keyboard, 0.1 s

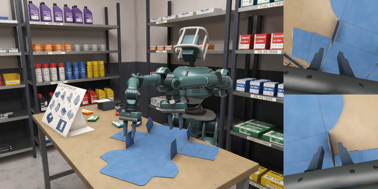R -71 436 1100, -8 98 -19, -87 3 49, 36. L 158 369 1023, 9 99 -4, -91 10 41, 36. Base. Camera 1303, 0 20 98, 100 1 0

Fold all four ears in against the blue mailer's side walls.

R> f4 s1
